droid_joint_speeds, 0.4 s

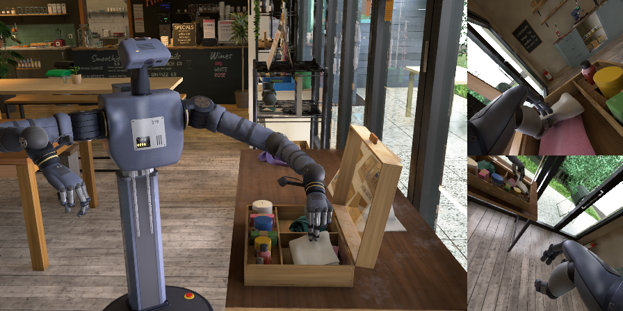R joints 100 82 -90 114 97 -61 -4, 483 -329 224, 1 0 -100, 81 58 1, 38, tips 15 20 124, 23 73 125, 7 74 125, -10 40 66, -22 39 60. L joints 58 47 -58 66 96 -32 -33, 727 307 97, 35 -19 -92, -80 45 -40, 5, tips 17 -32 125, 23 -51 125, 7 -52 125, -10 -43 56, -22 -42 51. Torso joints 684. Base. Camera 1744 -456 743, -86 42 -30, 45 89 -2

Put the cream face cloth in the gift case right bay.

[0.00, 0.00, 0.00, 0.00, 0.00, 0.00, 0.00, 0.61, 0.000, 0.000, 0.000, 0.000, 0.000, 0.000, 0.000, 0.000, 0.000, 0.000, 0.000, 0.000, 0.000, 0.000, 0.000, -0.03, 0.10, -0.06, 0.11, -0.08, -0.07, 0.11, 1.00, 0.000, 0.000, 0.000, 0.000, 0.000, 0.000, 0.000, 0.000, 0.000, 0.000, 0.000, 0.000, 0.000, 0.000, 0.000, 0.000, 0.000, 0.000, 0.000]
